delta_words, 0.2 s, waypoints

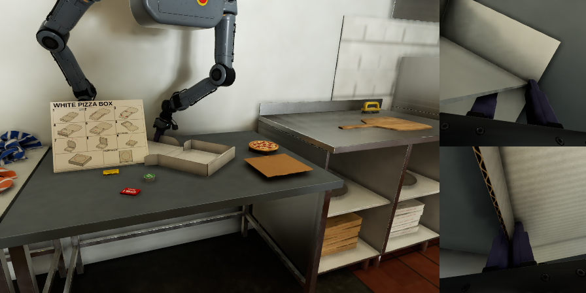R -340 440 1444, -39 91 12, -44 -6 -90, 9. L -642 429 1192, -8 93 -35, -59 23 77, 40. Base. Camera 461, 1 31 95, 100 -2 0

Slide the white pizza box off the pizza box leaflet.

R right 20 down 4 away 18 tipaway 3 cw 1 tipright 3 close 9 L left 20 down 1 near 21 tipnear 3 cw 2 tipleft 3 open 1 B500500500
